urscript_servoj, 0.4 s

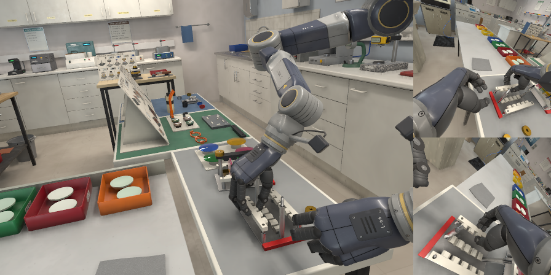R joints 26 75 -111 94 31 -65 86, 516 -61 910, 3 -4 -100, 100 6 3, 15, tips 15 28 125, 24 59 125, 7 58 126, -10 42 56, -22 42 51. L joints 82 18 -85 104 56 -57 20, 473 90 963, 1 -76 -65, -100 -1 0, 18, tips 15 -30 125, 24 -63 125, 6 -63 125, -10 -40 66, -22 -39 60. Torso joints 657. Base. Camera 712 428 1274, -21 -91 -35, -96 25 -8
servoj([0.4513, 1.3148, -1.9384, 1.6448, 0.5487, -1.1364, 1.5002]) # right
rq_move(215) # right
set_thumb([0.015, 0.028, 0.125]) # right
set_index([0.024, 0.059, 0.125]) # right
set_middle([0.007, 0.058, 0.126]) # right
set_ring([-0.010, 0.042, 0.056]) # right
set_little([-0.022, 0.042, 0.051]) # right
servoj([1.4240, 0.3181, -1.4898, 1.8140, 0.9749, -0.9997, 0.3485]) # left
rq_move(208) # left
set_thumb([0.015, -0.030, 0.125]) # left
set_index([0.024, -0.063, 0.125]) # left
set_middle([0.006, -0.063, 0.125]) # left
set_ring([-0.010, -0.040, 0.066]) # left
set_little([-0.022, -0.039, 0.060]) # left
set_torso([0.657])
set_base([0.000, 0.000, 0.0000])

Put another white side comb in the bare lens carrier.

servoj([0.4501, 1.2954, -1.9485, 1.6297, 0.5276, -1.1247, 1.5053]) # right
rq_move(254) # right
set_thumb([0.016, 0.047, 0.119]) # right
set_index([0.023, 0.052, 0.122]) # right
set_middle([0.006, 0.049, 0.122]) # right
set_ring([-0.010, 0.042, 0.057]) # right
set_little([-0.021, 0.041, 0.051]) # right
rq_move(207) # left
set_thumb([0.015, -0.030, 0.124]) # left
set_little([-0.021, -0.039, 0.060]) # left
